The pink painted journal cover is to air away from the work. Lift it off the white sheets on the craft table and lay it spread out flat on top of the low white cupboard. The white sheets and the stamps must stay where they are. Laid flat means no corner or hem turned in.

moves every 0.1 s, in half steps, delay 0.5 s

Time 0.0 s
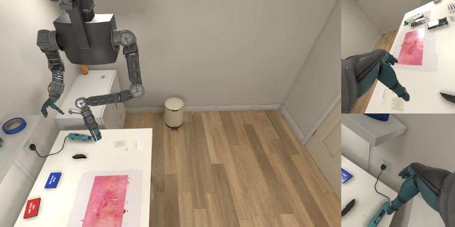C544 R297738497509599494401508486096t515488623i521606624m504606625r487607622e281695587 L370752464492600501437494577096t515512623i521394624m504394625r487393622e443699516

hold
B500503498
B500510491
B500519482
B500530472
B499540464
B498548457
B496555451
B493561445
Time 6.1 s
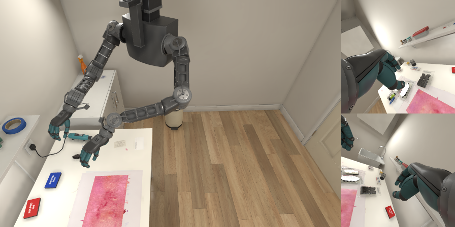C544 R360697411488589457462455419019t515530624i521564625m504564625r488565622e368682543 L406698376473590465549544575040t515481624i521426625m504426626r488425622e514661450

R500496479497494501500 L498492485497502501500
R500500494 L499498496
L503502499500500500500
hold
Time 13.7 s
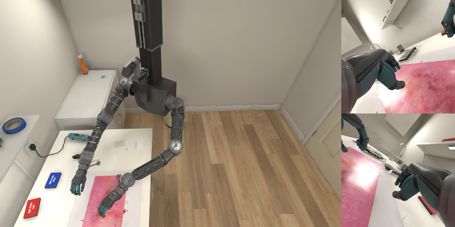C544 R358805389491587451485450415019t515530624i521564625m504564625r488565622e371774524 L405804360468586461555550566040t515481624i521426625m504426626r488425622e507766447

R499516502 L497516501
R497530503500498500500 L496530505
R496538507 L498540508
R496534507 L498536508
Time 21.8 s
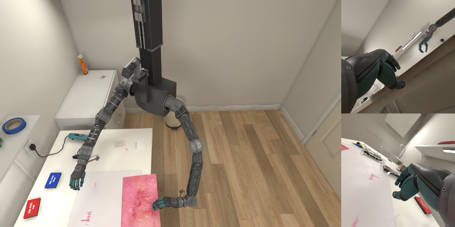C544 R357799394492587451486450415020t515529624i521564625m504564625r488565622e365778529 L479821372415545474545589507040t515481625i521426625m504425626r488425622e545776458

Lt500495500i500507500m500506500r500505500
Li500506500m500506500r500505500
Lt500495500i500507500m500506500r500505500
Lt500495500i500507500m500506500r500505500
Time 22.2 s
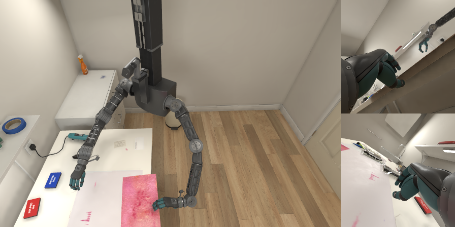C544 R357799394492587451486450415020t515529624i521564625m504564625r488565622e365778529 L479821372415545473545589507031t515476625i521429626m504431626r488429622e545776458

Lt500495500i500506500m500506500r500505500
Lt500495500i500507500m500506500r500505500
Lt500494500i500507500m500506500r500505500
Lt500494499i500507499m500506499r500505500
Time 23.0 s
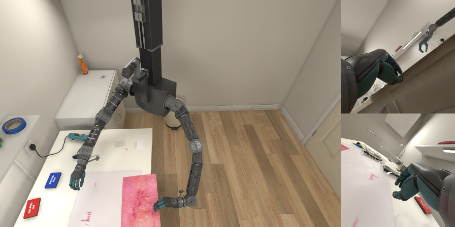C544 R357799394492587451486450415020t515529624i521564625m504564625r488565622e365778529 L479821372415545473545589507005t515465625i521444626m504444626r488441622e545776458

Lt501484495i499511496m500506497
Lt501481494i498512496m501507497
hold
Lt501483494
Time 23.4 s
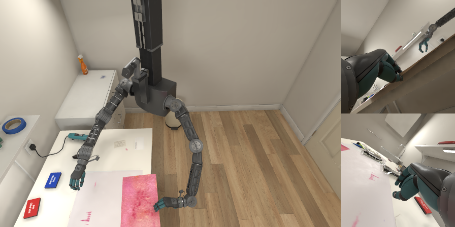C544 R357799394492587451486450415020t515529624i521564625m504564625r488565622e365778529 L479821372415545473545589507000t515463626i522448626m504449627r488447622e545776458

hold
hold
R500496500 L500496500
R500486500e498484499 L500488500e502486501
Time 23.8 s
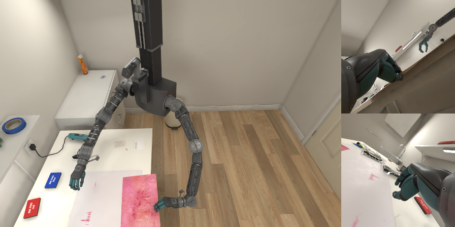C544 R357799394492587451486450415020t515529624i521564625m504564625r488565622e365778529 L479821372415545473545589507000t515462625i521449626m504449627r488453622e545776458

R500472500e498468499 L500472500e500472500
R500458500e498456499 L500458500e500458500
R500450500e498452499 L500448500e506450500
R500446500e499452497 L500446500e508448500
R500448500e501454498 L500448500e506452500
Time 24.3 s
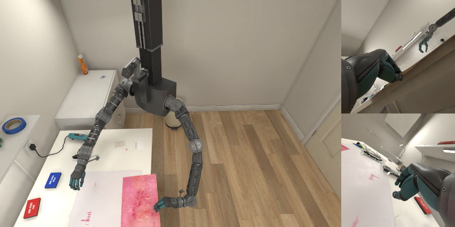C544 R357798394492587451486450415020t515529624i521564625m504564625r488565622e365778529 L479820373415545474545589507000t515462625i520450625m504449627r488453622e545776458

R500454500e501456498 L500454500e502456501
R500458500e500456500 L500458500e500456500
R500460500e500458500 L500460500e498458499
R500458500e500458500 L500458500e500458500
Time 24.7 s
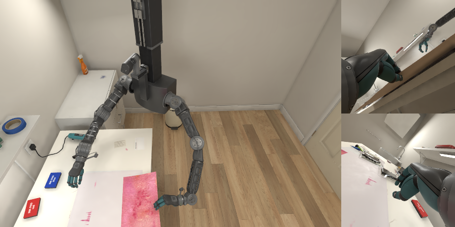C544 R357789394492587451486450415020t515529624i521564625m504564625r488565622e365770529 L479811372415545473545589507000t514462625i520450625m504449627r488453622e545768458

R502460501e500458500 L500460500e498460499
R502458501e500456500 L500458500e500458500
R500458500e503456499 L500456500e500456500
R500464500e503458499 L500462500e494460498
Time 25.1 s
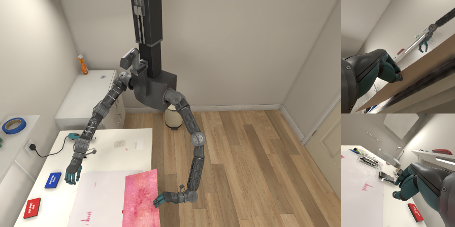C544 R357779394492587451486450415020t515529624i521564625m504564625r488565622e365760529 L479801373415545473545589507000t514462625i520451625m504449627r488453622e546759458

R500478500e502468501 L500476500e490472499
L500492500
hold
hold
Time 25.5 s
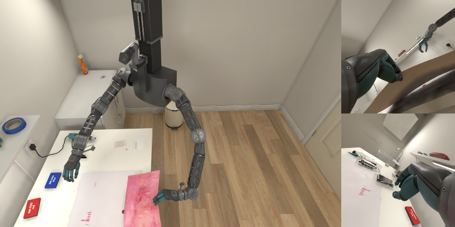C544 R357770394492587451486450415020t515529624i521564625m504564625r488565622e364751529 L478792373415545473545589507000t514462625i520451625m504449627r488453622e546750458

R501496498
hold
hold
hold
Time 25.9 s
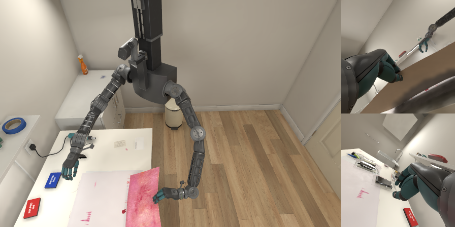C544 R357766394492587451486450415020t515529624i521564625m504564625r488565622e365745529 L479789372415545473545589507000t514462625i520451625m504449627r488453622e544744458

hold
R494494519 L500478506
R489486541502502501500 L498454512
R482482564502504501500 L500432519
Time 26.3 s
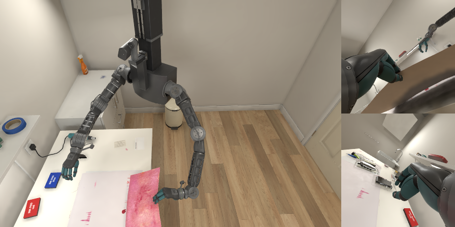C544 R357766394492587451486450415020t515529624i521564625m504564625r488565622e365745529 L479788372415545473545589507000t514462626i520451625m504449627r488453622e545744458

R481478574500506500500 L499420525
R475474587500506500500 L490414532500498500500
R473470594502506501500 L476418543500496500500
R472470598502506501500 L457434556500492500500
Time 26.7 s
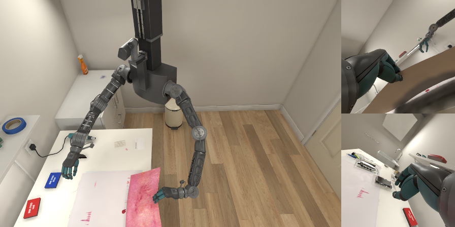C544 R356765397492587451485450415020t515529624i521564625m504564625r488565622e364746530 L478785373415545473545589507000t514463626i520451625m504449627r488453622e546743458

R472468598503506499500 L443448568500488500500
R472470596503506499500 L433460575501484498500
R473470594502506501500 L429466579501484498500
R475472595500508500500e463494579 L428468578501484498500
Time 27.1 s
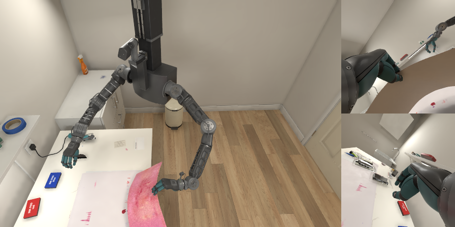C544 R352760413490587451482450415020t515529624i521564625m504564625r488565622e355752543 L477769379415546472545589507000t514463626i520451625m504449627r488453622e560733462

R475472595501508498500 L428470576501484498500
R474472590503506499500 L429470574501486498500e502494501
R476472585503504499500 L432472571501486498500
R476472583502506501500 L435470568501486498500
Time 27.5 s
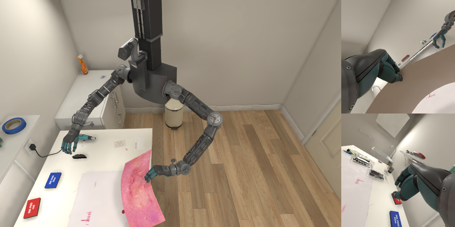C544 R346754433487587453478451416020t515529624i521564625m504564625r488565622e346755559 L465759392419547464546588512000t514463626i520451625m504449627r488453622e570724469

R478474585502506501500 L434474570501486498500
R477474589502506501500 L432472571501484498500
R474472590503506499500 L429470574501484498500
R473470592501506498500 L428470576501484496500
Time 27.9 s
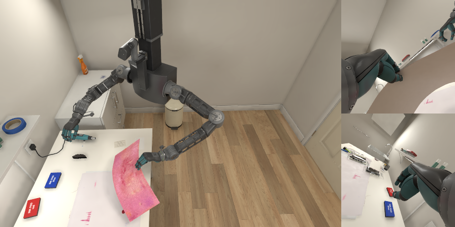C544 R341748452485587454474451417020t515529624i521564625m504564625r488565622e339754576 L450753408424549456546587518000t514463626i520451625m504449627r488453622e573722471

R473470592500506500500 L428472576501482496500
R478474583502504501500e495412605 L435476568499484496500
R481478567502504501500e499402590 L447478557499488496500
R486482552e505402571 L460482542501490498500
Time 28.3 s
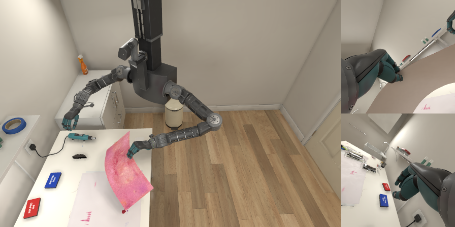C544 R336743471483588455470452417020t515529624i521564625m504564625r488565622e335748593 L436747423430550449544586524000t514463626i520451625m504449627r488453622e569726469

R493488537501502498500e510446549 L468486534500492500500
R495492530e514506528 L475490526500494500500
R497496518500502500500e511526512 L486494512
Re505514506 L497498503
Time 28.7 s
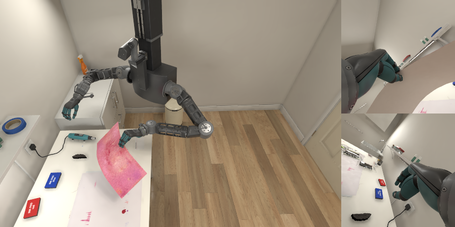C544 R331737489481588456467453418020t515529624i521564625m504564625r488565622e333734614 L422741437438552441544585529000t514463626i520451625m504449627r488453622e556737461

L500500500
hold
hold
hold
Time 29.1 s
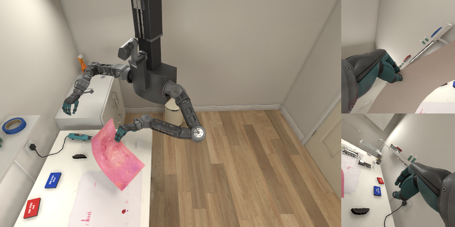C544 R329734497481588457465453419020t515529624i521564625m504564625r488565622e335724625 L416739444441552439543585532000t514463626i520451625m504449627r488453622e544743457

hold
B500500502
B500500506
B500500512
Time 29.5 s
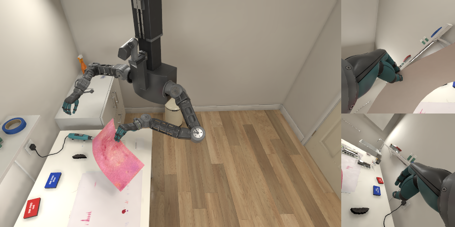C544 R329734497481588457465453419020t515529624i521564625m504564625r488565622e335725626 L416739444441552439543585531000t514463626i520451625m504449627r488453622e543744457

B499501518
B499502524
B499502530
B499502535
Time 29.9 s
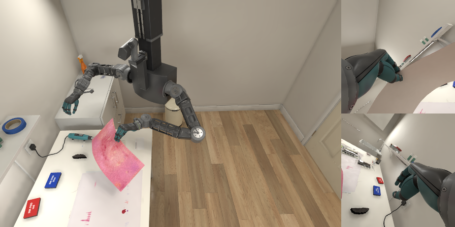C544 R329734497481588457465453419020t515529624i521564625m504564625r488565622e335725626 L417739444441552438542585532000t514463626i520451625m504449627r488453622e543744457

B498503541
B498503546
R502500501 B498504551
B498504555
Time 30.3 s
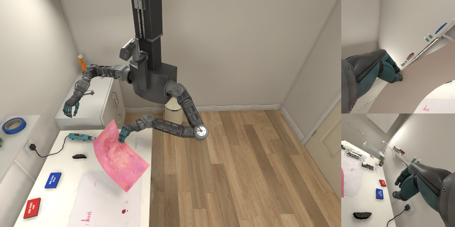C544 R334735489483588456470453417020t515529624i521564625m504564625r488565622e333725619 L424739441445552435541585534000t514463625i520451625m504449627r488453622e549744461

B498505560
B498506564
B498507568
B498507572
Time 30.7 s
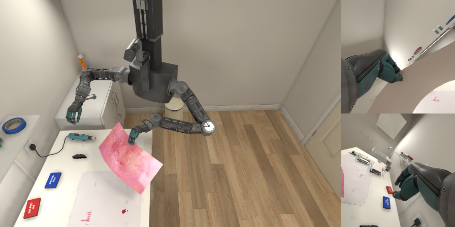C544 R346735474489588454480453414020t515529624i521564625m504564625r488565622e329725604 L441739437453553429536585539000t514463626i520451625m504449627r488453622e562744472

R500500500 B498508576
B499509579
B499509581
B499510583
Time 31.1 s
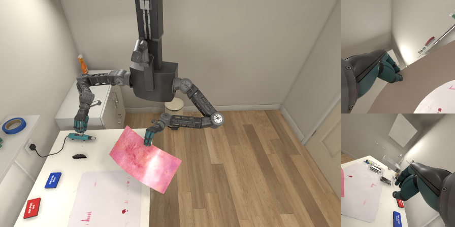C544 R366734454497588453496453412020t515529624i521564625m504564625r488565622e326725580 L467739435467552422529585544000t514463625i520451625m504449627r488453622e579744489

B500510585
B501510587
B502510588
B503511589
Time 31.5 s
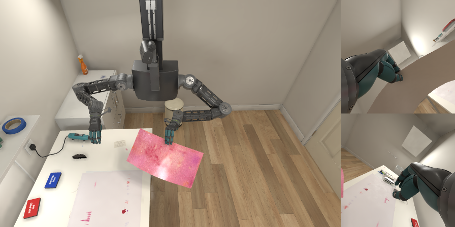C544 R397734434508588454516453413020t515529624i521564625m504564625r488565622e330725549 L499739438485552416518585550000t514463625i520451625m505449627r488453622e596744515

B503511589
B503511589
B504510589
B505509589
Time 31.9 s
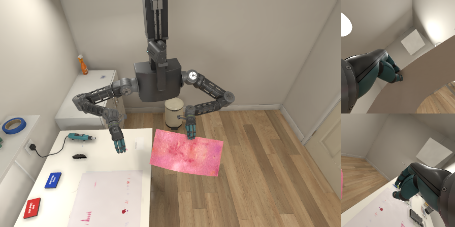C544 R436734419519588457537453420020t515529624i521564625m504564625r488565622e343725515 L535739449506552415505585553000t514463625i520451625m505449627r488453622e609744547

B506509587
B506509585
B506508583
B506507581
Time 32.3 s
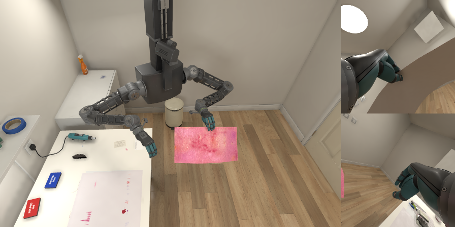C544 R480734414529588463556453432020t515529624i521564625m504564625r488565622e365725482 L568739468528552419491585552000t515463625i520451625m505449627r488453622e614744583

B506506579
B506505576
B506504572
B506504568
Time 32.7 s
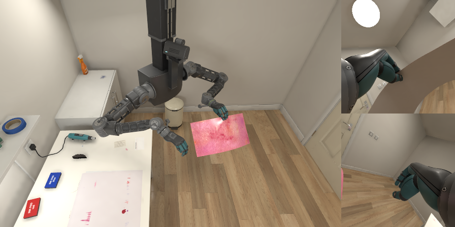C544 R523734419538588472571453448020t515529624i521564625m504564625r488565622e395725456 L594739493547552429479585548000t515463625i520451625m505449627r488453622e610744616

B505504564
B505503560
B505502556
B504502551
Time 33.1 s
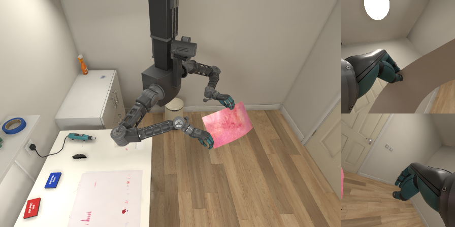C544 R559734431543588481581453466020t515529624i521564625m504564625r488565622e427725438 L611739519562552441468585542000t515463625i520451625m505449627r488453622e599744643

B503502546
B503501540
B503500535
B502500529
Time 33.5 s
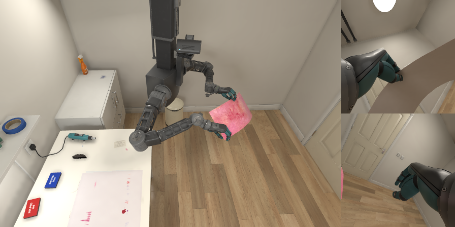C544 R585735447546588489586453481020t515529624i521564625m504564625r488565622e455725429 L621739543572552454461585536000t515463625i520451625m505449627r488453622e585744663

B502501524
B501501518
B501500513
hold
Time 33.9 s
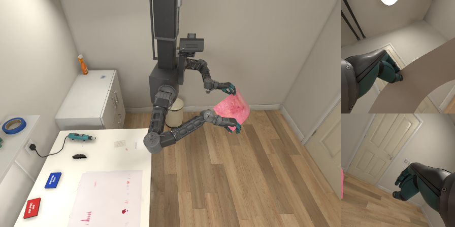C544 R602735460547588495588453492020t515529624i521564625m504564625r488565622e476725425 L624739560577552464457585530000t515463625i520451625m505449627r488453622e573744675

B500500503
B500500505
B501500512
B501501518
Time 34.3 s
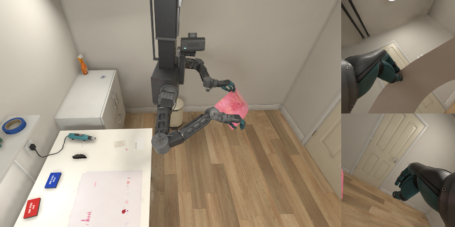C544 R609734467547588498588453498020t515529624i521564625m504564625r488565622e487725424 L625739568579552469455585528000t515463625i520451625m505449627r488453622e565744680

B502501524
B502500529
B503500535
B503500540
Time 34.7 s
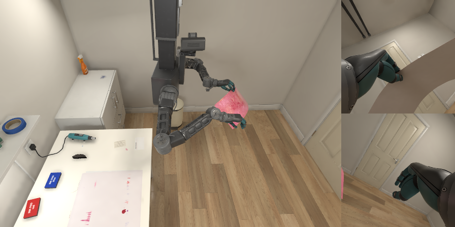C544 R611734469547588499588453500020t515529624i521564625m504564625r488565622e489725424 L625739570580552470454585527000t515463625i520451625m505449627r488453622e564744681

B504500546
B504501551
B505501556
B506500560
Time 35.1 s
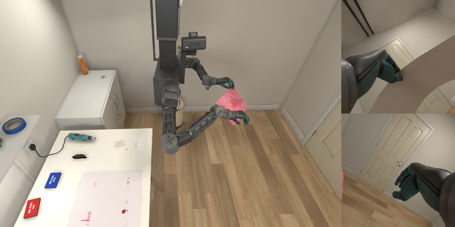C544 R618734478547588503588453506020t515529624i521564625m504564625r488565622e499725424 L625739580582552476453585523000t515463625i520451625m505449627r488453622e557744686

B506499564
B507499568
B508499572
B508499576
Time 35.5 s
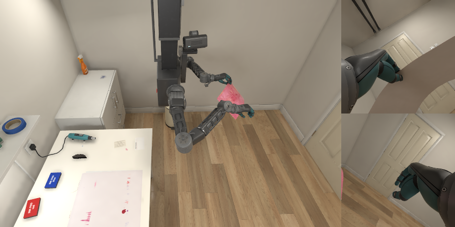C544 R631734496546588509586453518020t515529624i521564625m504564625r488565622e519725426 L624739598584552487450585517000t515463625i520451625m505449627r488453622e542744693

B508498579
B509497581
B509496583
B509496585
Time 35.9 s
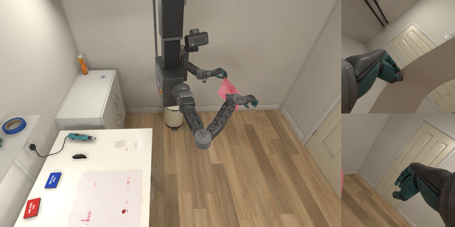C544 R645734522544588517581453534020t515529624i521564625m504564625r488565622e548725433 L619739621585552503447585507000t515463625i520451625m505449627r488453622e521744699

B510496587
B510495588
B509493589
B508493589
